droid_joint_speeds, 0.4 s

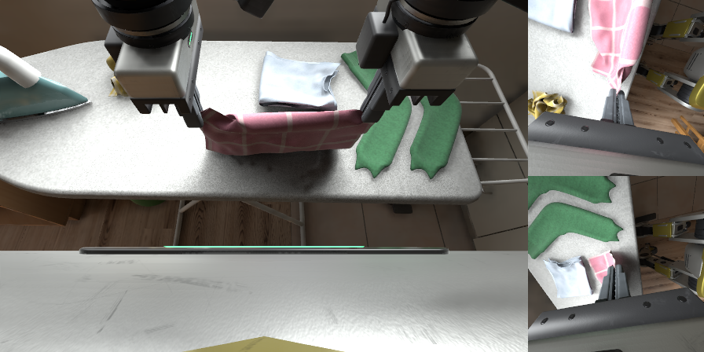R joints 99 46 -87 132 -79 93 -3, 304 -135 1022, 0 0 -100, -100 0 0, 2. L joints 113 34 -102 130 105 -79 2, 299 88 1018, 0 0 -100, -100 0 0, 2. Torso joints 426. Base. Head 0 66. Camera 100 0 1275, 41 0 -91, 0 -100 0

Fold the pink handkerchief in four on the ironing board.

[-0.01, 0.00, -0.01, 0.03, -0.02, -0.01, 0.03, 1.00, -0.01, 0.00, -0.01, 0.05, -0.03, 0.02, 0.05, 0.99, 0.000, 0.000, 0.000, 0.000, 0.00, 0.00]
